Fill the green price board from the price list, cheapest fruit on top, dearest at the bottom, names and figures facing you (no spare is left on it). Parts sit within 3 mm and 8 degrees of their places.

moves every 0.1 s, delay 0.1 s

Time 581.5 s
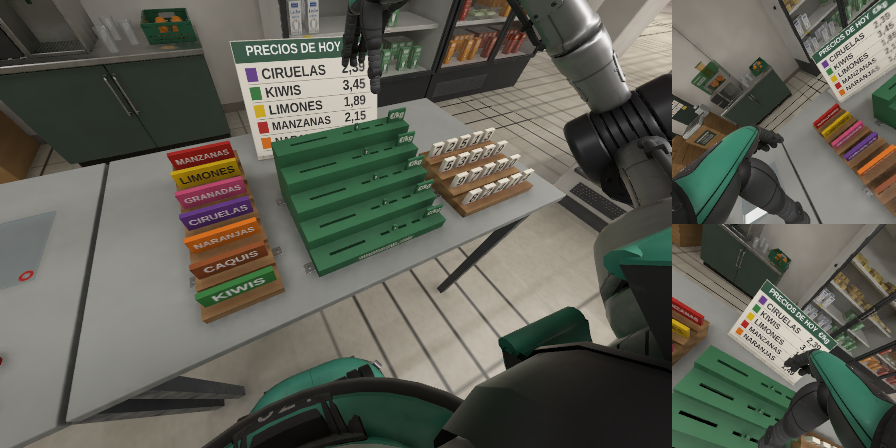C553 R512537361499600500466500594096t515488623i521606624m504606625r487607622l472604602e588534311 L410518301500600499533499406096t515512623i521394624m504394625r487393622l472396602e377514217 E480547

hold
R500496499e501495499 L500496499e500502504
R501488499e502485497 L501488498e500503511
R501479499501500500500e502477495 L501480499e501501515
R501476499e502473494 L500477499e503496515
R500479499e502473494 L500479499e504495513
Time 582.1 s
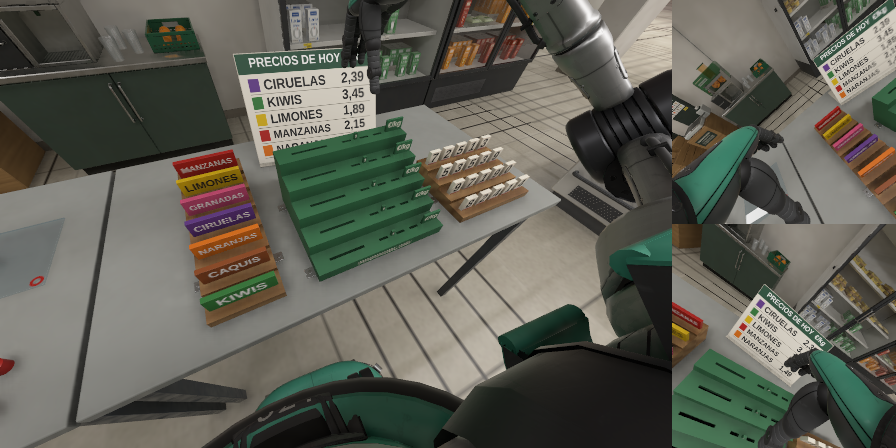C552 R511536363499600501466499594096t515488623i521606624m504606625r487607622l472604602e587532311 L409518303500600500533500406096t515512623i521394624m504394625r487393622l472396602e376521225 E480547

R500485500e502477495 L500485501e504498513
R500493502499500500500e501487497 L500493502e504505515
R500500502 L499500502e503509511
hold
R499499500
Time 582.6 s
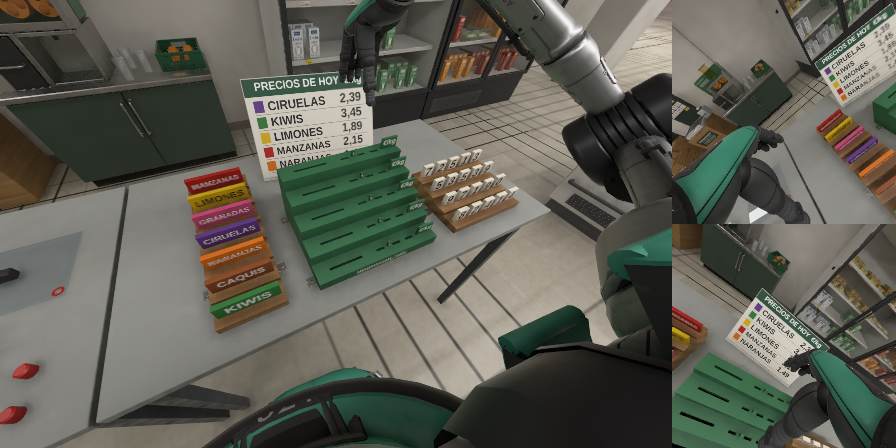C551 R510539365499600500466500594096t515488623i521606624m504606625r487607622l472604602e587532312 L408521305500600499533499406096t515512623i521394624m504394625r487393622l472396602e377529232 E480547

hold
hold
B500498500
B499492499
B498483499
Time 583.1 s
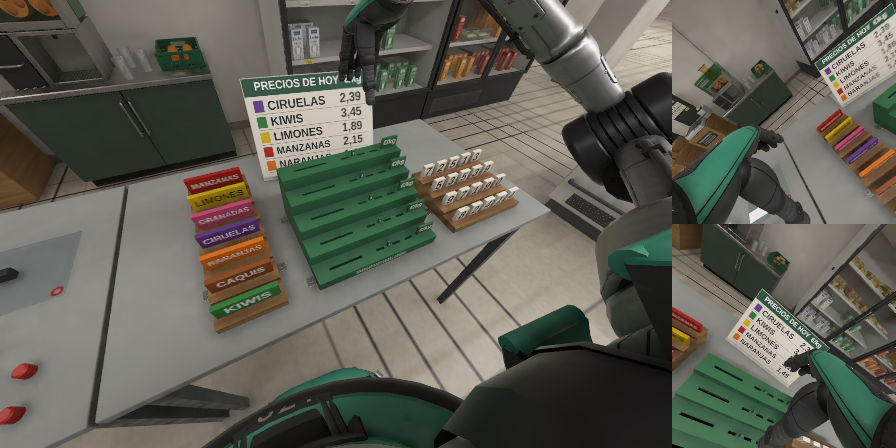C550 R510538365500600500466500594096t515488623i521606624m504606625r487607622l472604602e587532312 L408521305501600500533499406096t515512623i521394624m504394625r487393622l472396602e378529233 E480547

B497475499
B496467498
B495461497
B495455497
B494451497
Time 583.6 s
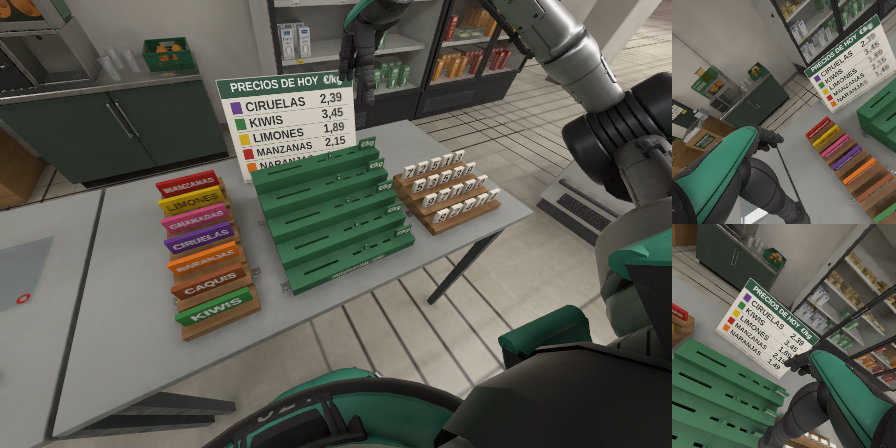C550 R510538365499600500466500594096t515488623i521606624m504606625r487607622l472604602e587532312 L408520305500600500533499406096t515512623i521394624m504394625r487393622l472396602e378529233 E480547

B494448497
B494446497
B494445497
B493446496
B493448496
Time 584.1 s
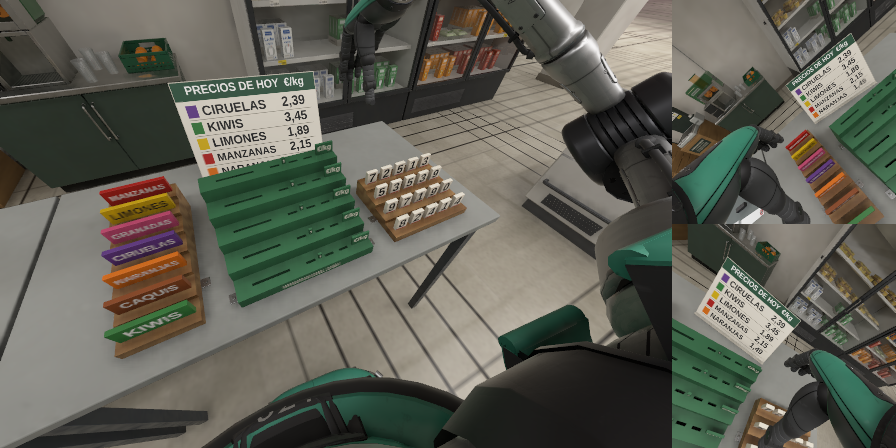C551 R510539365499600500466500594096t515488623i521606624m504606625r487607622l472604602e587532312 L408520305500600499533499406096t515512623i521394624m504394625r487393622l472396602e377529232 E480547

B494452497
B495457498
B496462498
B497469498
L498500500 B497477498
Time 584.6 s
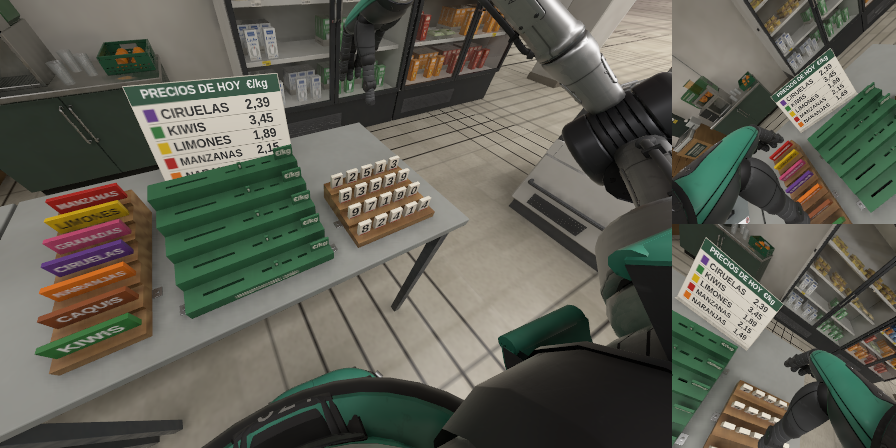C551 R510539365499600500466500594096t515488623i521606624m504606625r487607622l472604602e586532312 L408520305500600499533499406096t515512623i521394624m504394625r487393622l472396602e377529232 E480547

B498485499
hold
hold
hold
hold
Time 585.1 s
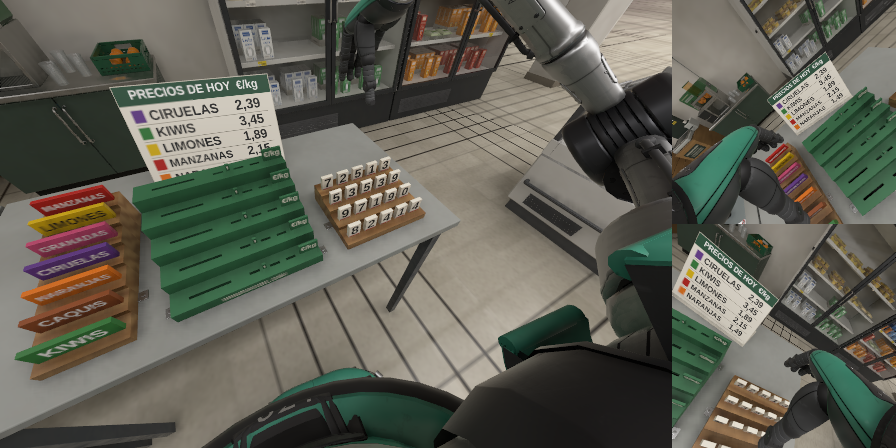C550 R510538365499600500466500594096t515488623i521606624m504606625r487607622l472604602e587532312 L408520305500600499533499406096t515512623i521394624m504394625r487393622l472396602e378529233 E480547

hold
hold
hold
hold
hold
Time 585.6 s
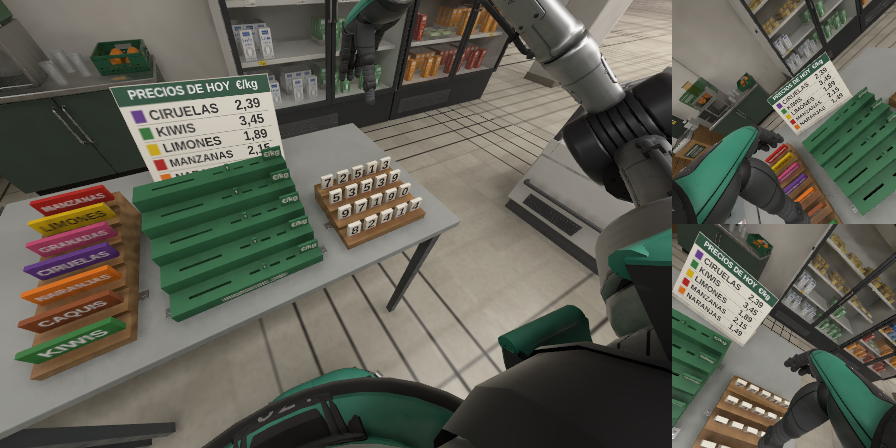C551 R510538365499600500466500594096t515488623i521606624m504606625r487607622l472604602e587532312 L408520305500600499533499406096t515512623i521394624m504394625r487393622l472396602e377529233 E480547

hold
E501500
E517495
E544485
E574475
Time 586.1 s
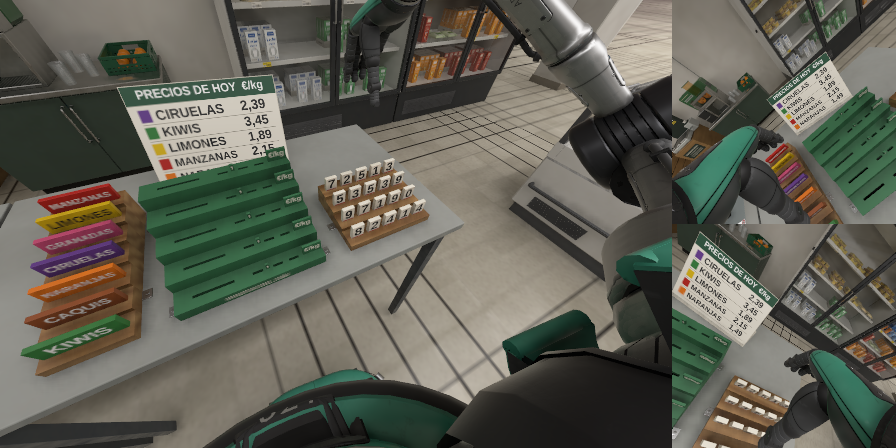C549 R519539364499600500472500596096t515488623i521606624m504606625r487607622l472604602e592532306 L413521310500600499527499404096t515512623i521394624m504394625r487393622l472396602e378529240 E484545

E589470
E583473
E557481
hold
hold
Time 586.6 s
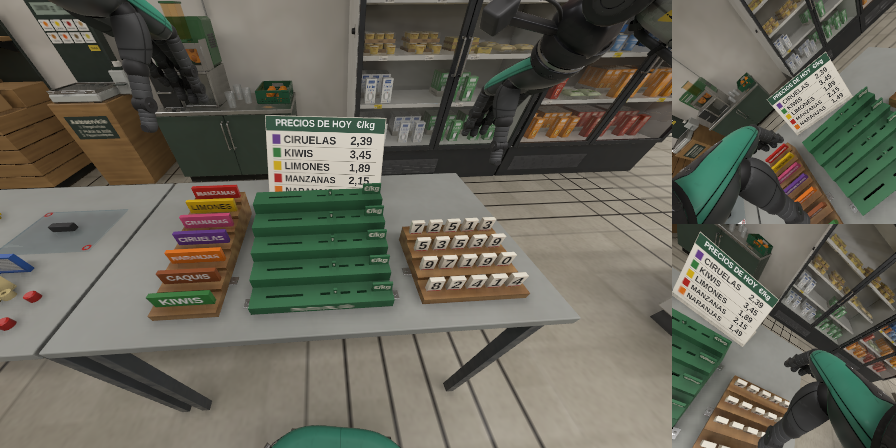C542 R567541346499600500509500600096t515488623i521606624m504606625r487607622l472604602e614535265 L449523335500600499490499400096t515512623i521394624m504394625r487393622l472396602e390532282 E505538

hold
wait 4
Lr500501500
Li501500500m501500500r500518501l500505503
Li502500500r500547490l503533506
Li502500500m502500500r502561461l507560489
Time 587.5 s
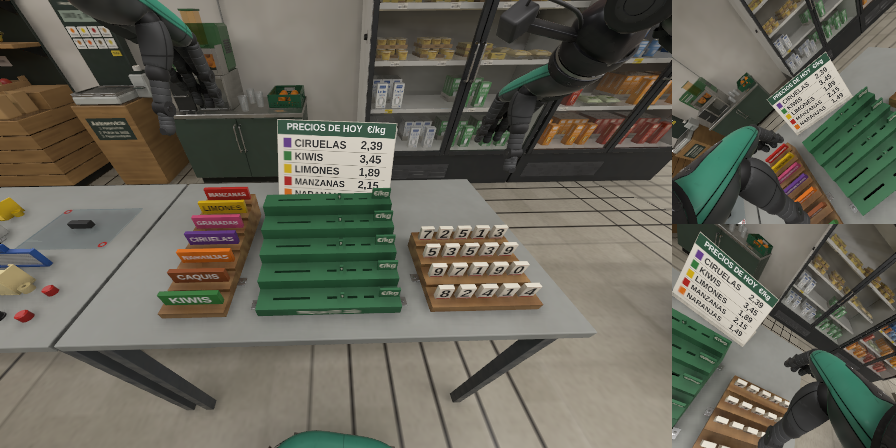C542 R569541345499600500510500599096t515488623i521606624m504606625r487607622l472604602e614535264 L450523335500600499489499401096t515512623i522395624m505394625r487406623l472400605e391532284 E506538

Lr503542450l507555459
Lr502516460l502527455
Ll500503473
Ll501500493
Lr500500497l501500496
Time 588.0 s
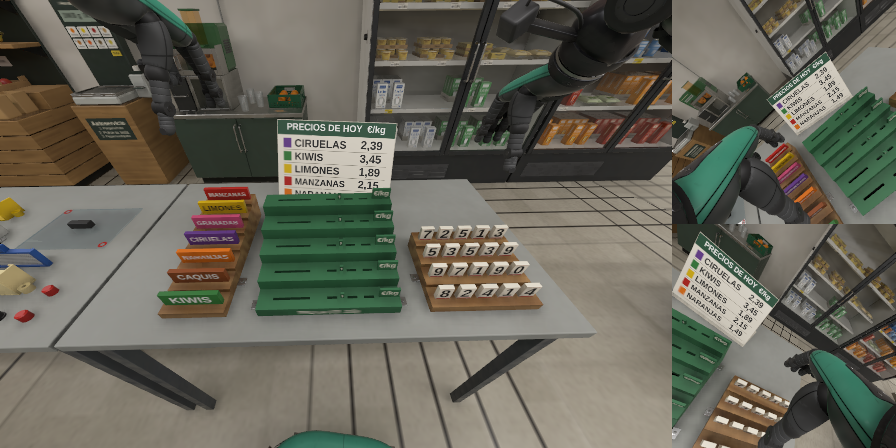C542 R569541345499600500511500599096t515488623i521606624m504606625r487607622l472604602e614535264 L450523335500600500489499401096t515512623i523394624m506394625r490460568l478461563e391532284 E506538

Rr500499500 Ll501500498
Ri501500500m501500500r500482501l500495503
Ri502500500r501452490l503467506 Ll500500499
Ri502500500m502500500r502439461l507440489
Rr502459450l507445459
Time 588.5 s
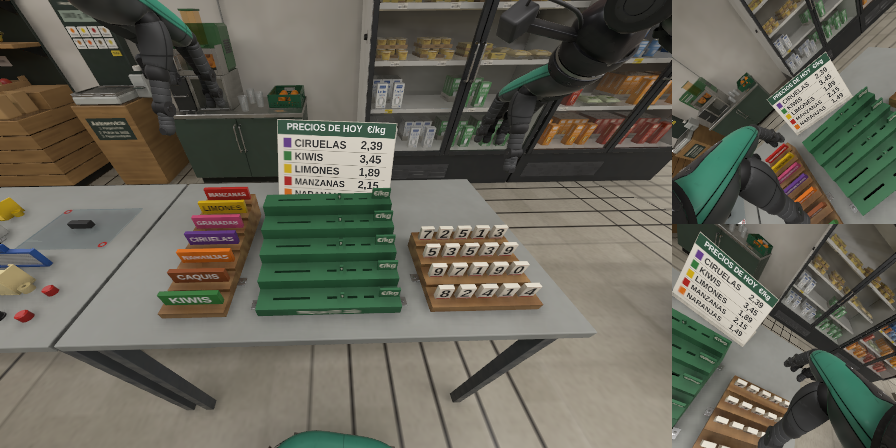C542 R569541345499600500511500599096t515488623i523605624m505606625r488568617l474580609e614535264 L450523335500600499489499401096t515512623i523394624m506394625r490460566l479461560e391532284 E506538

Rr501485464l502474455
Rr501498482l501496472
Rl500501493
R500500500t500502501i500495501m500498500r500500495l501500496 L500501500t500498501i500505501m500502500
R499505501t500507501i500489501m500492500 L497507499t500493501i500511501m500508500e493499492
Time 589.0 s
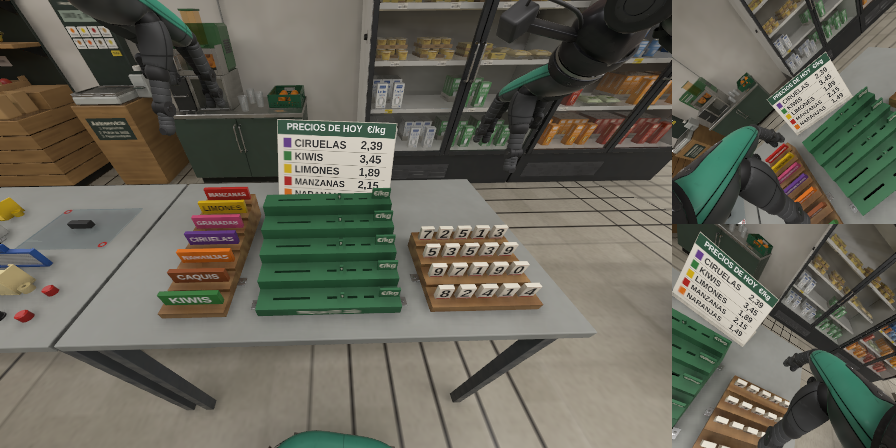C542 R569541345499600500511500599096t515488623i523605624m506606625r490540568l479539562e614535264 L450523335500600499489499401096t515512623i523395624m506394625r490460566l479461560e391532284 E506538

R499512501t500511501i500486501m500488500 L493514497t500489501i501514501m500512500e485501483
R498517501t500513501i501488500m500488500 L489522495t500488501i501512500m500512500e481506477
R497520502501499500500t500512500i501489500m500488500 L487529495t500488500i500511500m500512500e479508472
R497525503t500512500i500489500m500488500 L484536494501499500500t500488500i500511500m500512500
R497528504501499500500t500512500i500489500m500488500 L482540493501498500500t500488500i500511500m500512500
